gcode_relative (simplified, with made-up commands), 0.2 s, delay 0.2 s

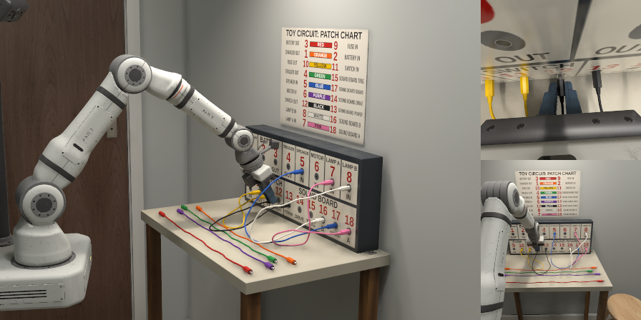R 704 199 59, 47 17 -87, 35 -94 0, 12. Base. Camera 327 -1771 592, 14 97 -20, 99 -14 1

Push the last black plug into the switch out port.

G91 G1 X3.9 Y1.3 Z0.2 A0.0 B0.0 C0.0 S0.0
